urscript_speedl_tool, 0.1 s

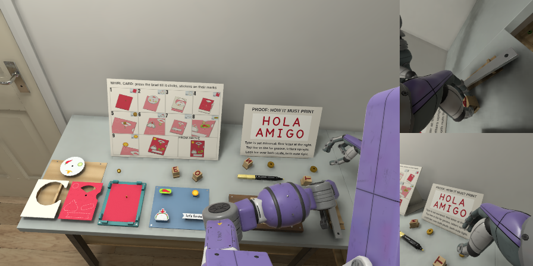R 496 762 600, -48 87 8, -10 -14 99, 36, tips 15 21 125, 24 72 125, 6 72 125, -10 41 66. L 442 862 493, -15 90 41, -95 0 -33, 21, tips 15 -29 124, 23 -65 125, 6 -65 125, -10 -40 63. Base. Camera 894, 3 74 67, 100 -5 0

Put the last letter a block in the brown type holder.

speedl(in_tool([0.000, 0.000, 0.000, 0.00, 0.00, 0.00]), a=5) # right
rq_move(158) # right
set_thumb([0.000, 0.000, 0.000]) # right
set_index([0.000, 0.000, 0.000]) # right
set_middle([0.000, 0.000, 0.000]) # right
set_ring([0.000, 0.000, 0.000]) # right
speedl(in_tool([-0.039, 0.031, -0.096, 0.19, 0.00, 0.39]), a=5) # left
rq_move(240) # left
set_thumb([0.000, 0.000, 0.000]) # left
set_index([0.000, 0.000, 0.000]) # left
set_middle([0.000, 0.000, 0.000]) # left
set_ring([0.000, 0.000, 0.000]) # left
set_base([0.000, 0.000, 0.00])
